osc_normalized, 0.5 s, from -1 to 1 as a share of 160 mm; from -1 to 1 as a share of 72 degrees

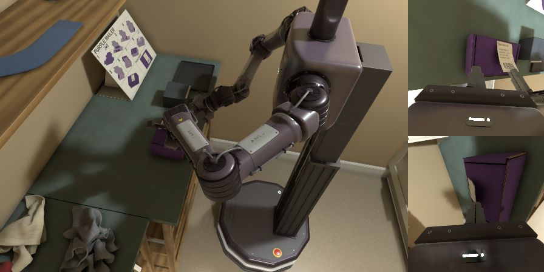R 476 -32 922, 78 18 -60, -61 5 -79, 0. L 490 112 937, 27 -37 -89, -3 -92 38, 0. Base. Camera 248 834 1823, 10 -65 -75, -98 -20 4

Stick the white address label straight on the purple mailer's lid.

[-0.072, 0.007, -0.195, 0.000, 0.000, 0.000, 1.00, 0.000, 0.000, 0.000, 0.000, 0.000, 0.000, 0.99, 0.000, 0.000, 0.000]
